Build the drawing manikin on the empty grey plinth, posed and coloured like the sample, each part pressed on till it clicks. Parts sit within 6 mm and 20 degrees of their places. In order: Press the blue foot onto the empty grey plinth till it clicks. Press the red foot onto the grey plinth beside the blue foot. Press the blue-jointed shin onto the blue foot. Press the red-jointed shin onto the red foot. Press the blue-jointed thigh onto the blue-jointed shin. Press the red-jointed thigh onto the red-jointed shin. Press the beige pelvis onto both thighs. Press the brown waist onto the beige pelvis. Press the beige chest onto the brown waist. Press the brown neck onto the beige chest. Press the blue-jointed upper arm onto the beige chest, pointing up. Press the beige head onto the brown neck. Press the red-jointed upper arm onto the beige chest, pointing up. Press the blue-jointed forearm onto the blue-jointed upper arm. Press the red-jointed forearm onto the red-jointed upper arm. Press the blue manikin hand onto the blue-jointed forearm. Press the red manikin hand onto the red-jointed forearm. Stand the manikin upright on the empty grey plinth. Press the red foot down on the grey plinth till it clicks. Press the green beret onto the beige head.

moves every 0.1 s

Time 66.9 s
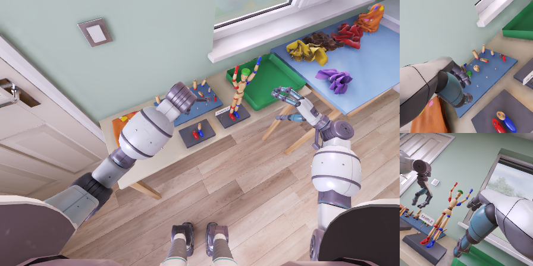C562 R595649363435550557462414533119t521486652i530630654m506630654e602647223 L485663372500600501524501403024t521464653i534420654m509420655e412641267

L465503541500491500500
L465504542500491500500
L465505541500491500500
L465506541500491500500
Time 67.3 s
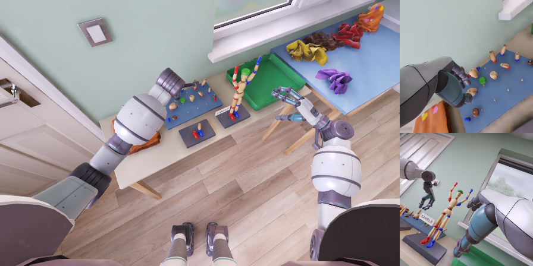C562 R595649363435550557462414533119t521486652i530630654m506630654e602647223 L472665387500600500535500406024t521464653i534420654m509420655e412637274

L467507539500491500500
L470508536500492500500e502490518
L477508528501493501500e501492515
L484507518501496501500
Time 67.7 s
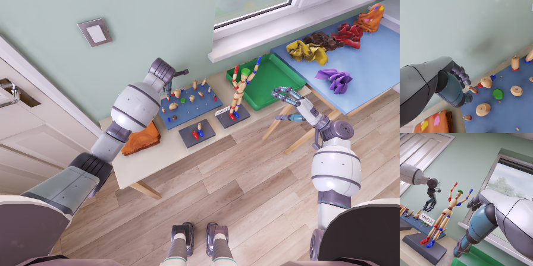C562 R595649363435550557462414533119t521486652i530630654m506630654e602647223 L458668403500600499547499411024t521464653i534420654m509420655e413633282

L492507508501498500500
L497502503501499500500
hold
hold
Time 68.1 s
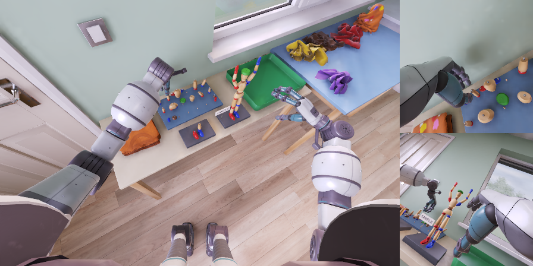C562 R595649363435550557462414533119t521486652i530630654m506630654e602647223 L456669406500600500548500412024t521464653i534420654m509420655e413633282

hold
hold
L502503501
L504507502
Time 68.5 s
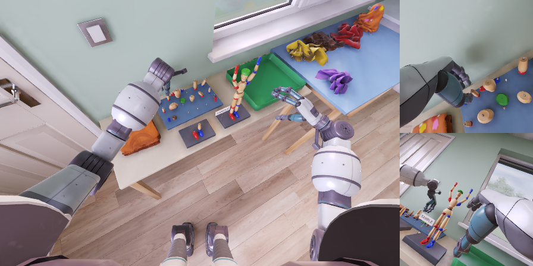C562 R595649363435550557462414533119t521486652i530630654m506630654e602647223 L457670406500600500548500412024t521464653i534420654m509420655e413633282

L506515502
L504520501
L503523500
L501519501
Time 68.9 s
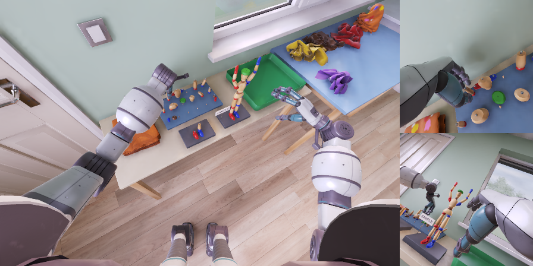C562 R595649362435550557462414533119t521486652i530630654m506630654e602647223 L458677406500600500548500412024t521464653i534420654m509420655e416634282

L500515500
L500511500
L500508500
L500504500
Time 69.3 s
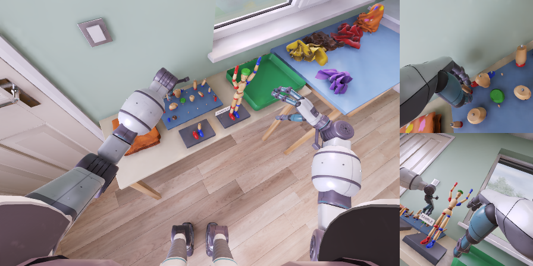C562 R595649363435550557462414533119t521486652i530630654m506630654e602647223 L458682406500600500548500412024t521464653i534420654m509420655e417635281

L500502500
hold
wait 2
Lt500498500i500501500m500502500
Lt500495500i500505500m500505500
